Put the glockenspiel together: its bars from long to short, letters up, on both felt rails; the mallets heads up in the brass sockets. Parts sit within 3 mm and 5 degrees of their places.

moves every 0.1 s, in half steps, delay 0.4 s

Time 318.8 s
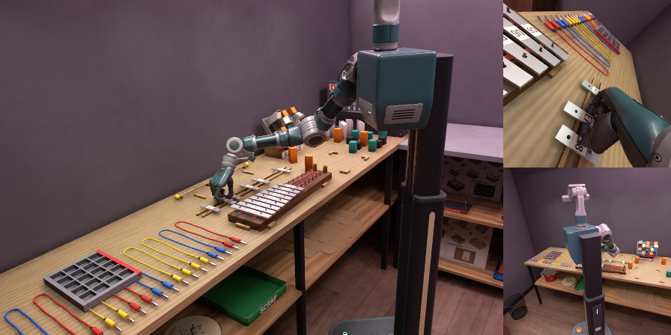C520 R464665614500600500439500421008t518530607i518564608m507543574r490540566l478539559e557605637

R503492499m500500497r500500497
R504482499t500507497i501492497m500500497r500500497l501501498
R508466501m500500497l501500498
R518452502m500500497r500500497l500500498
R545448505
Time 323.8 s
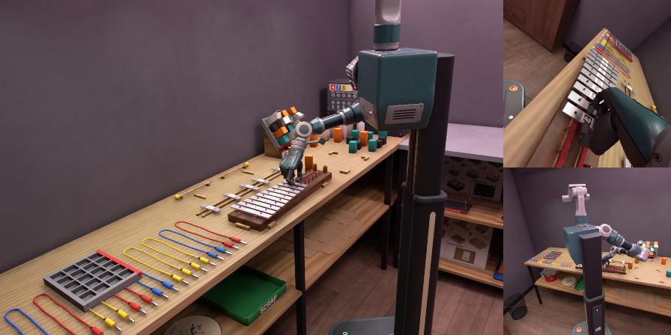C520 R535656624502600498439500421009t518530607i518562608m507545563r490543556l478542551e624588659

R503502499t500499500i500499500
Ri500501500
Rt500498500i500502500
Rt500497500i500503500
Rt500498500i499503500
Ri499503500
hold
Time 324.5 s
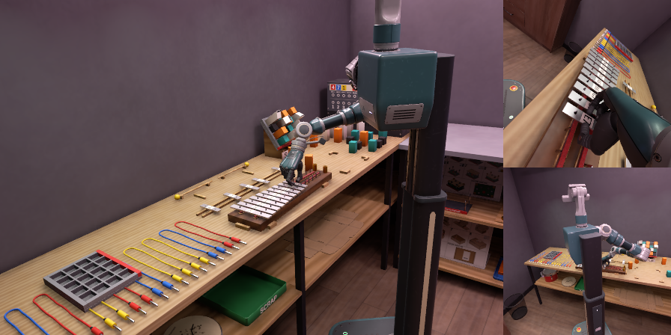C520 R535657625502600498439500421010t518529607i518562608m507545563r490543556l478542551e624588659

R499498497t500499500i500503501
R499490497
R496480499i499503501
R497470503m500499502r500499502l500500501
R497466514t500501500i500500499m500499506r500499504l501498503
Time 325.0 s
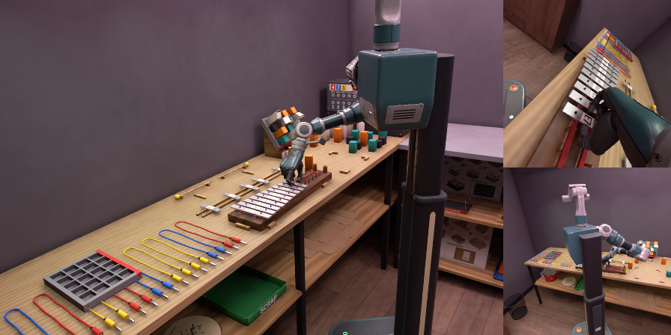C520 R536657625503600498439500421014t518527607i517565607m507545563r490543556l478542551e624588659

R495472537502502501500l501497504
R494482559503500503500m500500506r500499506l500499504
R490494581505500504500t500500499i500499500m500500505l500500503
R487498595504500506500m500500504r500499505l500500503
R486502603504500506500r500500502
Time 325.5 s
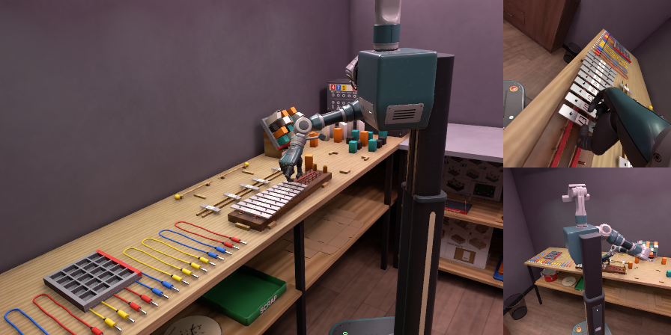C520 R535650627502600498439500421015t518526607i517568608m507543567r490541559l478540553e625584661

R486504605506500506500r500500502l501500502
R486508605507500505500m500500501
R488510604507500505500l501500501
R487512602506500506500
R488516598504500506500
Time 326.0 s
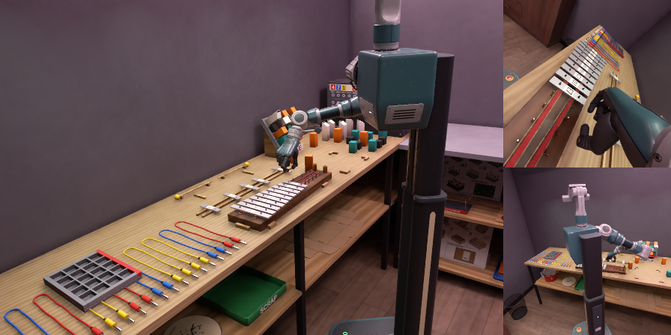C520 R532650650498600501439500421014t518526606i517567608m507543573r490540565l478539558e623583662

R489516590505500504500
R489516579505500504500
R493518561
R496518545504500501500
R497514526
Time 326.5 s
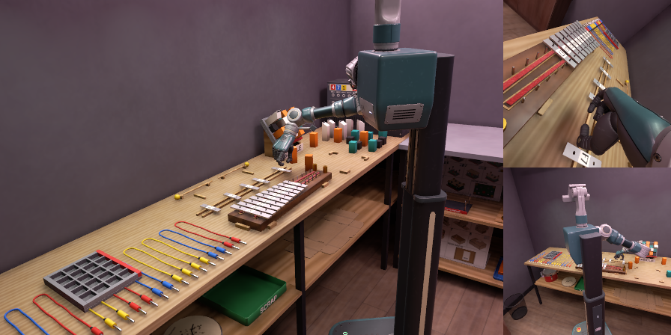C520 R528653678493600505439500421014t518526606i517567608m507543574r490540566l479539559e614585665

R500510513
R501506503502500501500
hold
hold
hold
